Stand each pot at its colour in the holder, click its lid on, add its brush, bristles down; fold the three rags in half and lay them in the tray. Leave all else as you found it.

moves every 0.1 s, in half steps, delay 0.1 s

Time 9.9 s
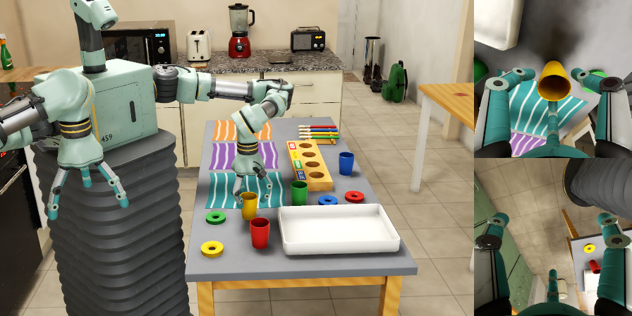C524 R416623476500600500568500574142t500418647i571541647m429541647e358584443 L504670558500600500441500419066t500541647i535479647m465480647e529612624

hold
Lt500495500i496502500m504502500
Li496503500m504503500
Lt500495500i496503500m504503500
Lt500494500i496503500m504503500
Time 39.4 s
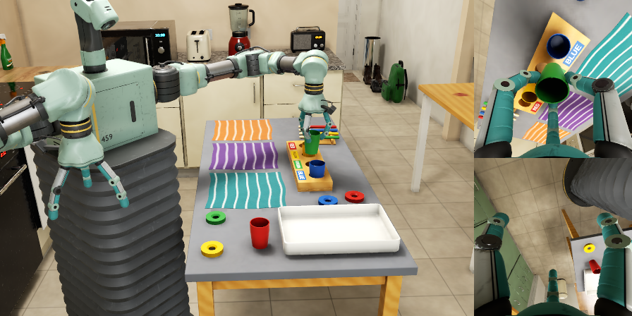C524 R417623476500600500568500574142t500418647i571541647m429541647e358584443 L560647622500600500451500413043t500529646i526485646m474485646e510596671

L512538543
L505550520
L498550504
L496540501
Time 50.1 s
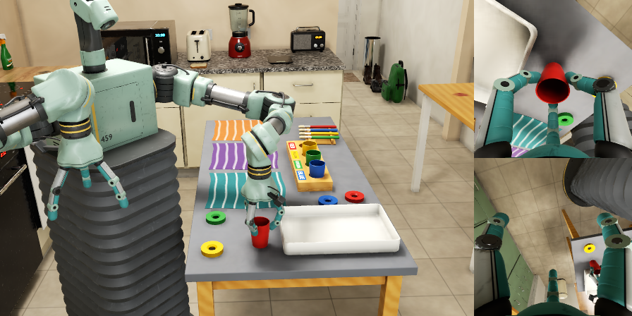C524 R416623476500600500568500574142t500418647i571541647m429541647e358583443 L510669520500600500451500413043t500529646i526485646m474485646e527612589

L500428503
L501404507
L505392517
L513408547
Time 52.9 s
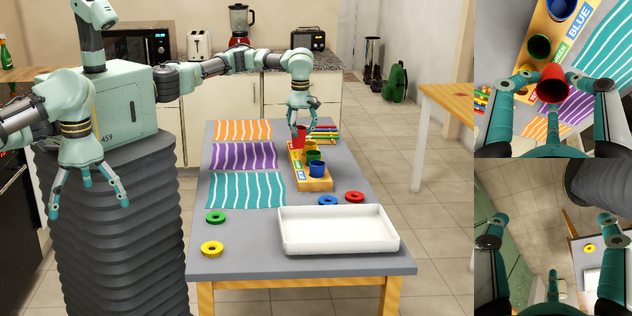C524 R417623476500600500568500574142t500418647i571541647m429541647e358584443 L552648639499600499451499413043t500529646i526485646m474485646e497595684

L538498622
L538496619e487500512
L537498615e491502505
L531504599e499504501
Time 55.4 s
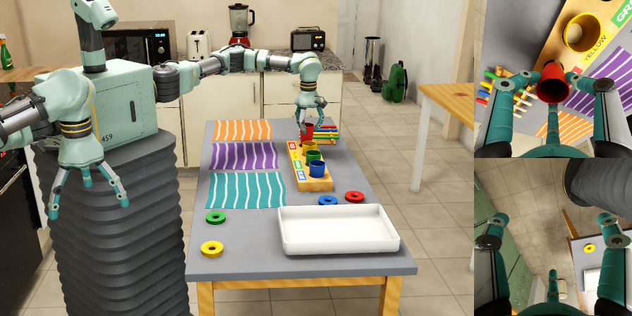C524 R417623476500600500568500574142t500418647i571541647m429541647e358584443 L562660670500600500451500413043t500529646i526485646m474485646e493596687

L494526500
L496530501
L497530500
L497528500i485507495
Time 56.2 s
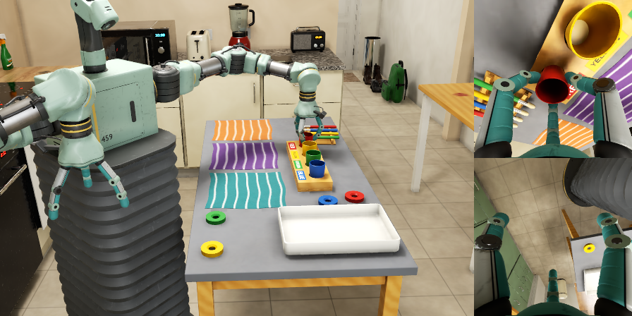C524 R417623476500600500568500574142t500418647i571541647m429541647e358584443 L561669670500600500451500413043t500529646i525485646m474485646e494597687

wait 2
Lt500491497i489506496m512507495
Lt500497499i496502499m504502499
Lt500501500i501500500m499500500
Lt500502500i502499500m498499500
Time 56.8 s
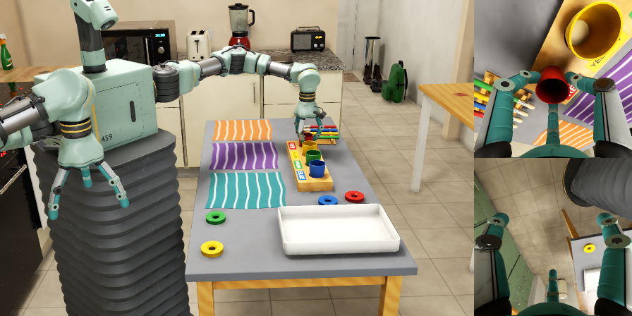C524 R417623476500600500568500574142t500418647i571541647m429541647e358584443 L561669670500600500451500413045t500530646i526485646m473485646e494597687

L497498500t500503500i503498500m498498500
Lt500504500i503498500m497498500
Lt500509500i508495500m493496500
hold
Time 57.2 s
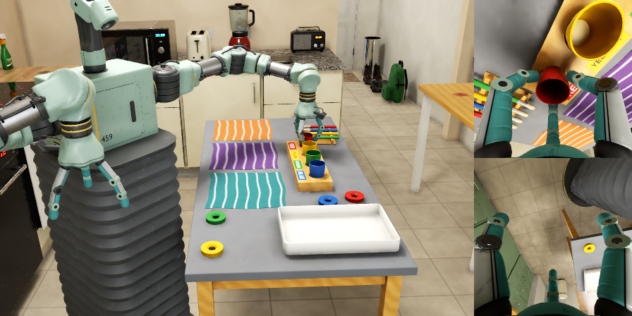C524 R417623476500600500568500574142t500418647i571541647m429541647e358584443 L561669670500600500451500413053t500535646i529483646m470483646e494597687

Lm495497500
Lt500502500
hold
Lm499499501
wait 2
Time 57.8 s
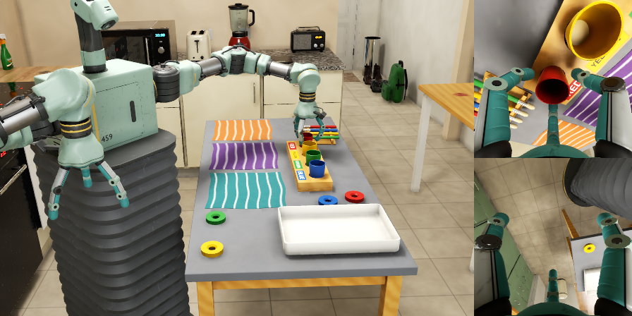C524 R417623476500600500568500574142t500418647i571541647m429541647e358584443 L561669670500600500451500413067t500541646i536479646m463479647e494597687

L497486500i501500500
L497474500
L499452499
L499436490t500505501i504498501m497498500e501498501
L507438464t500506501m496498500e515502489
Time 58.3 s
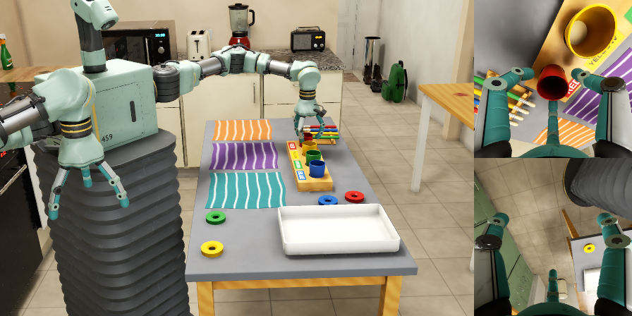C524 R417623476500600500568500574142t500418647i571541647m429541647e358584443 L562665670500600500451500413068t500542646i536479646m463479647e493596687

L518450430
L526472401t500502500i502499500
L531486388
L533494384
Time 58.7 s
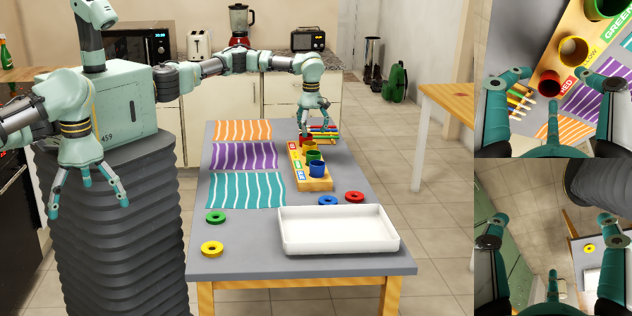C524 R416623476500600500568500574142t500418647i571541647m429541647e358584443 L565657658500600499451499413077t500547647i540477647m460477647e500596682

L531496383
L528496382
L528496382
L531496383
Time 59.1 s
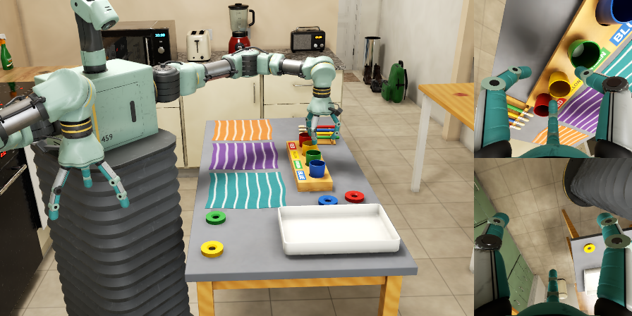C524 R417623476500600500568500574142t500418647i571541647m429541647e358584443 L571657638500600500451500413078t500547647i541476647m460477647e510597671

L531496383
L531496383
L531496383e557498408
L531496383
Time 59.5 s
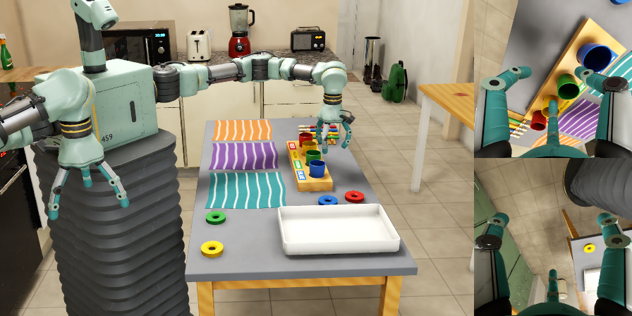C524 R417623476500600500568500574142t500418647i571541647m429541647e358584443 L576657618499600500451499413078t500547647i541476647m460477647e520598657

L531496383
L531496383
L530496384
L528504388
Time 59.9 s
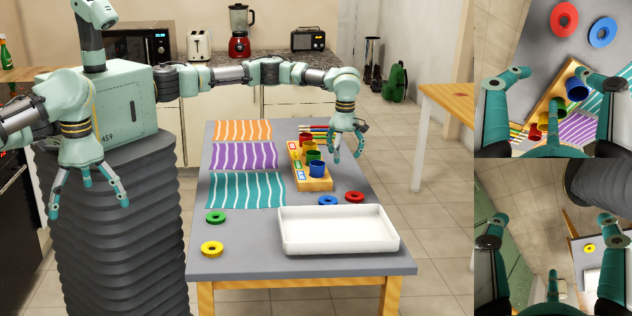C524 R417623476500600500568500574142t500418647i571541647m429541647e358584443 L582657598499600500451499413078t500547647i541476647m460477647e527598640

L526514398
L519534423
L511552450
L504566475
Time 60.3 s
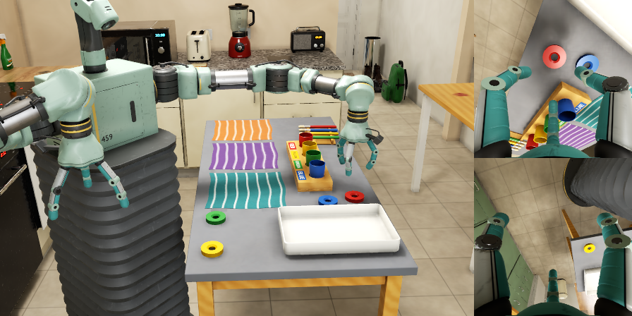C524 R417623476500600500568500574142t500418647i571541647m429541647e358583443 L587661582499600500451500413078t500547647i541476647m460477647e530600624

L500570492
L499558499
L497542503
L497522500
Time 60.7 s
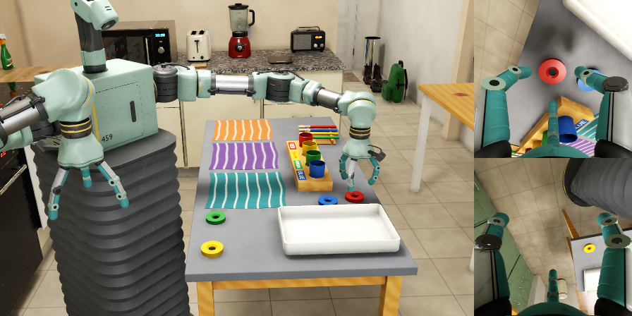C524 R417623476500600500568500574142t500418647i571541647m429541647e358583443 L588672580500600500451500413078t500547647i541476647m460477647e530606622

hold
hold
hold
hold
hold
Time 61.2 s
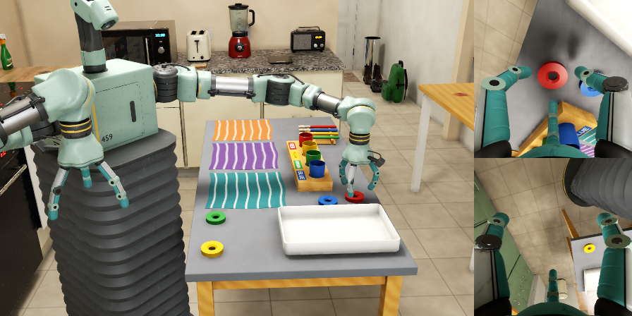C524 R417623476500600500568500574142t500418647i571541647m429541647e358583443 L588674580500600500451500413078t500547647i541476647m460477647e530607621

hold
L494498503
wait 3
L499504501t500499500i499500500m501500500
L499512501t500495499i494503499m506503499
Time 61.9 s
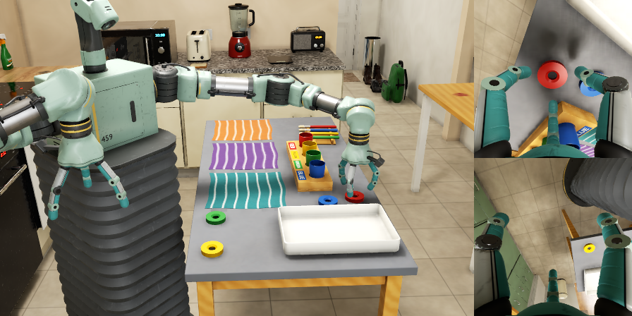C524 R417623476500600500568500574142t500418647i571541647m429541647e358583443 L587675580500600500451500413078t500547647i541476647m460477647e530607622

L497524500t500497500i498501500m502501500
L496530501t500494499i493504499m507504499
L496530501t500501500i501500500m499499500
L497524503
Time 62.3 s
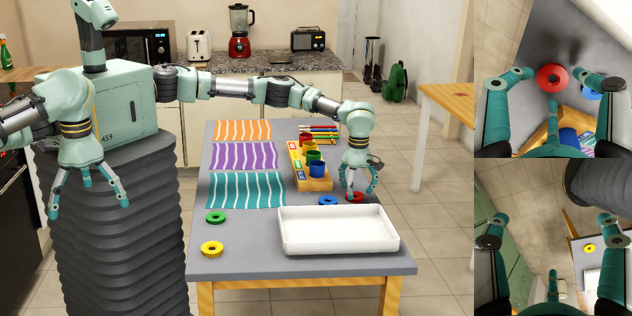C524 R417623476500600500568500574142t500418647i571541647m429541647e358584443 L587679580500600500451500413067t500542646i536479646m465480646e530610621

L499514501
hold
hold
hold
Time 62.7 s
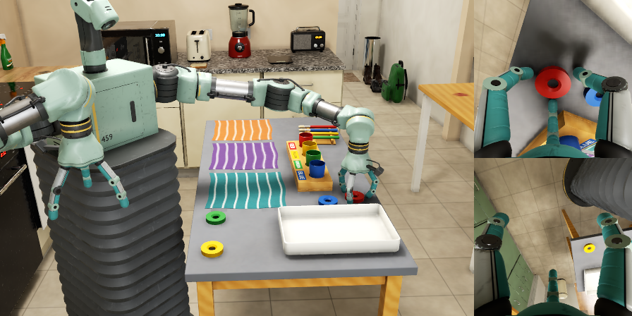C524 R416623476500600500568500574142t500418647i571541647m429541647e358583443 L587682580500600500451500413072t500545646i538478646m462478646e530611620

Lt500495500i496502500m504503500
hold
Lt500495500i496502500
Lt500495500i496502500m504502500
Lt500495500i496502500m504502500
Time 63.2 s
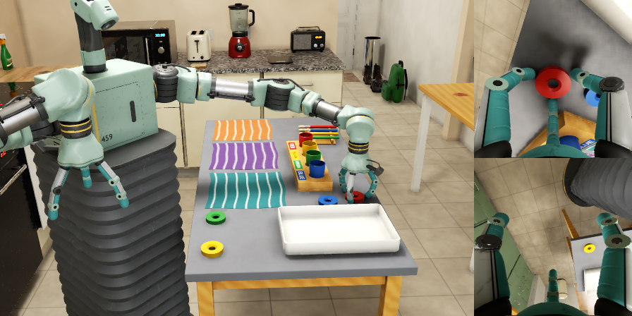C524 R417623476500600500568500574142t500418647i571541647m429541647e358584443 L588682580500600500451500413064t500539647i535480646m465480646e530611620

Lt500495500i496503500m504502500
L496498501t500495500i496503500m504502500
Lt500500499i500501500m504502500
Lt500495498i493504498m506504498
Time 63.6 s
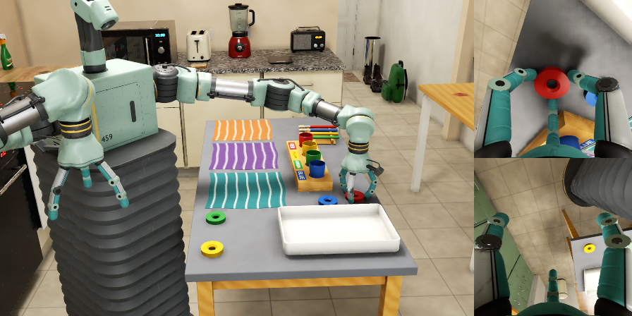C524 R416623476500600500568500574142t500418647i571541647m429541647e358584443 L587682580500600500451500413057t500535647i533481647m469482647e530611621

L496498501500502500500t500486496i481511494m517510494
Lt500477492i471517487m527516488
Lt500476491i470518486m528517487
hold
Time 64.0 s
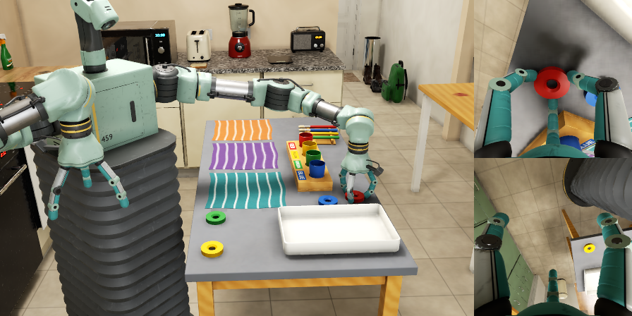C524 R417623476500600500568500574142t500418647i571541647m429541647e358584443 L587682580500600500450500413052t500533646i531482646m471483646e530611621

Lm527516487
hold
Lm528515487
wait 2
L497488500
L497476500
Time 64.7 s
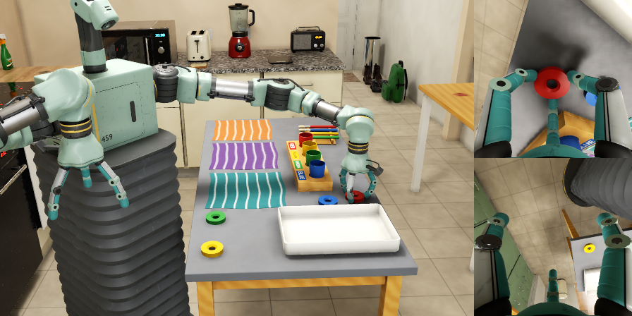C524 R417623476500600500568500574142t500418647i571541647m429541647e358584443 L587682580500600500450500413052t500533646i531482646m471483646e530611621

L496462501
L496452501
L496434501
L497418503
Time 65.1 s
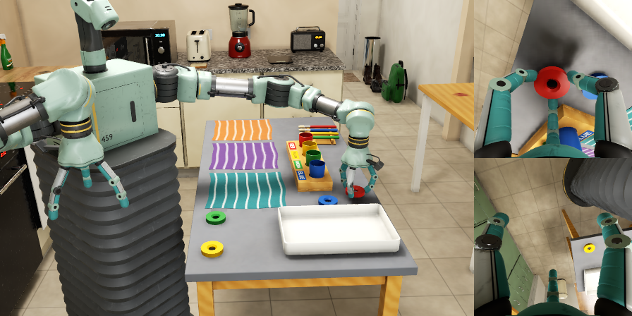C524 R417623476500600500568500574142t500418647i571541647m429541647e358584443 L587675580500600500450500413052t500533646i531482646m471483646e530607622

L494400511
L489396526i471519486
L480414556
L472440585
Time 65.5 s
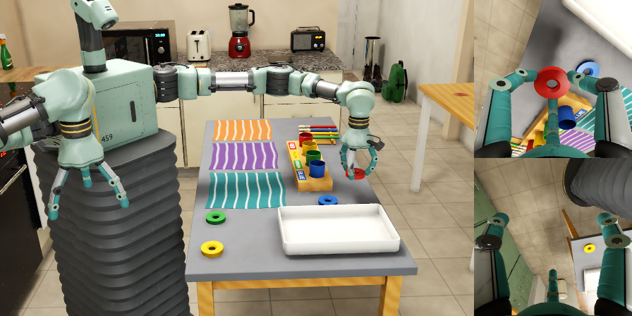C524 R417623476500600500568500574142t500418647i571541647m429541647e358583443 L586659584500600500450500413052t500533646i531482646m471483646e530598628

L465470607
L463486617
L463494620
L462498618
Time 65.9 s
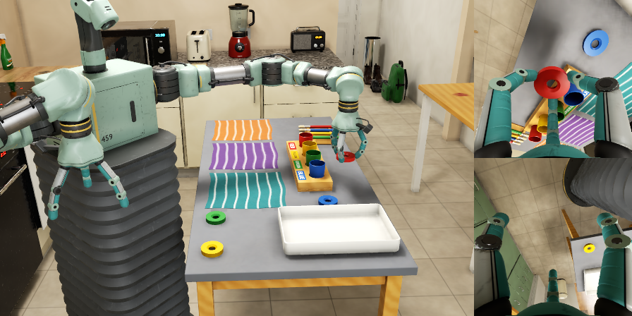C524 R417623476500600500568500574142t500418647i571541647m429541647e358584443 L581655603500600500450500413052t500533646i531482646m471483646e525596647

L462498618
L462498618
L462496618
L462496618
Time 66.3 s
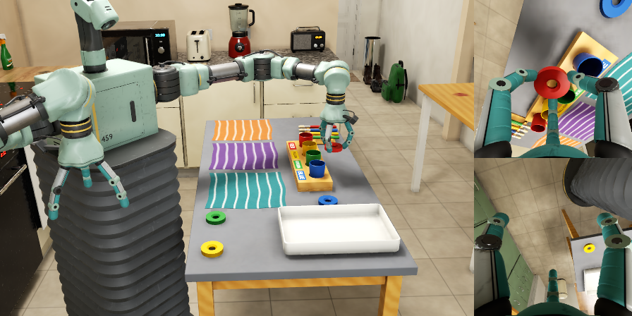C524 R417623476500600500568500574142t500418647i571541647m429541647e358584443 L575655623500600500450500413052t500533646i531482646m471483646e516597663

L462496618
L462496618
L462496618
L463496617
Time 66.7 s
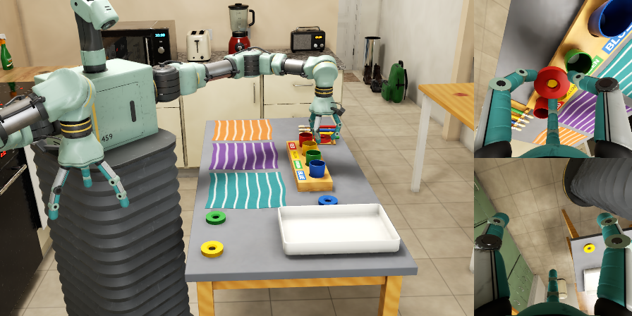C524 R417623476500600500568500574142t500418647i571541647m429541647e358584443 L569655643500600499450500413052t500533646i531482646m471483646e506597676

L463496617
L463496614
L467498603503498500500
L473500586
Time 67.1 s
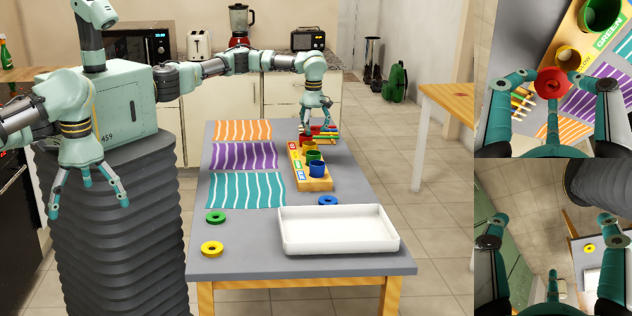C524 R417623476500600500568500574142t500418647i571541647m429541647e358584443 L563655663500600500451500413052t500533646i531482646m471483646e496596685

L480506558
L487514533
hold
L496506504i471519486m526516487
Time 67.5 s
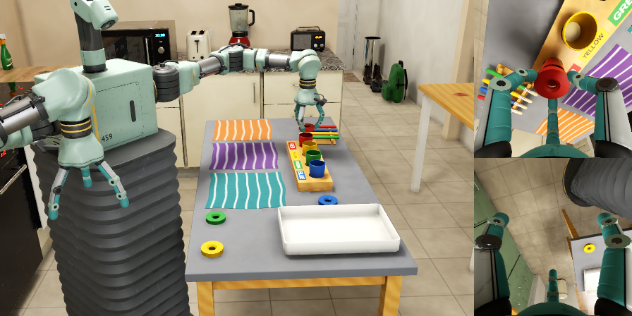C524 R417623476500600500568500574142t500418647i571541647m429541647e358584443 L561658671500600500451500413052t500533646i531482646m471483646e493596687

hold
hold
L497496500
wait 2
L499496499499502499500
L497498500
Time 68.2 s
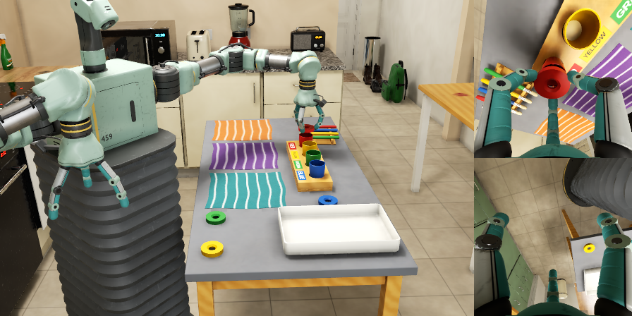C524 R417623476500600500568500574142t500418647i571541647m429541647e358584443 L561658671500600500451500413052t500533646i531482646m471483646e492596687

L496506498
L496514498
L497518497
L497516497
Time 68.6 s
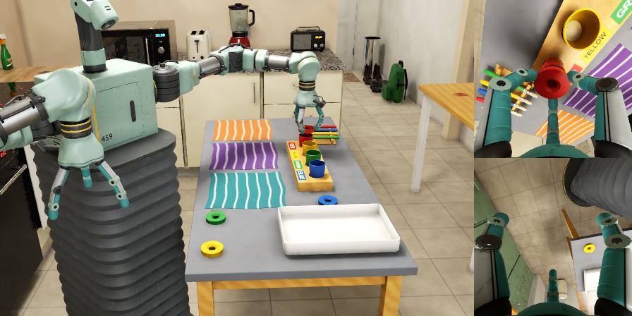C524 R417623476500600500568500574142t500418647i571541647m429541647e358584443 L561660671500600500450500413052t500533646i531482646m471483646e492596688

L497514500
L496512498
L497510500
L497510500e504508499
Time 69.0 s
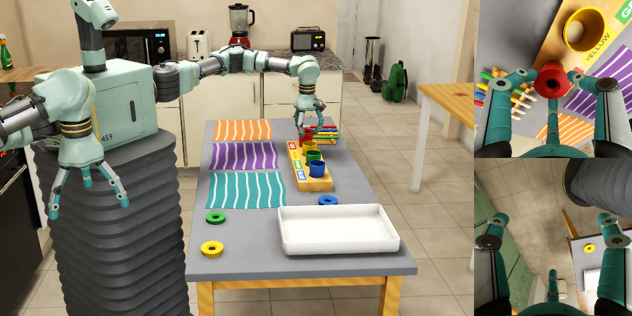C524 R417623476500600500568500574142t500418647i571541647m429541647e358584443 L561663670500600500450500413052t500533646i531482646m471483646e492596687

L497508500i472520485e504508499
L497508500e504506499
L497504500e503502497
Le503500497
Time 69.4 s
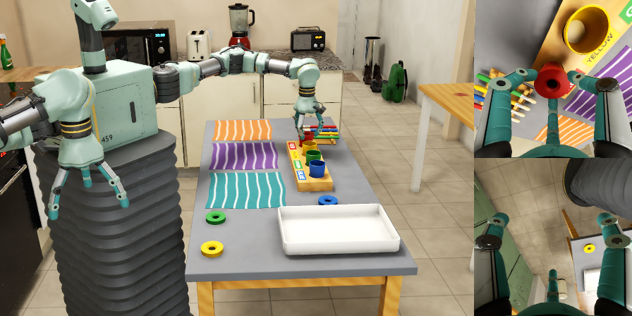C524 R417623476500600500568500574142t500418647i571541647m429541647e358584443 L561664670500600500450500413052t500533646i531483646m471483646e493597687

hold
hold
L497504500
L497506500
L496508501
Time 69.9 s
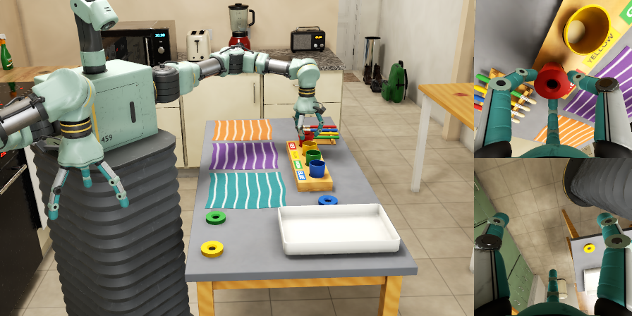C524 R416623476500600500568500574142t500418647i571541647m429541647e358584443 L561665670501600500450500413052t500533646i531483646m471483646e493597687

L496510501
L497512500
L499512501
L499514501
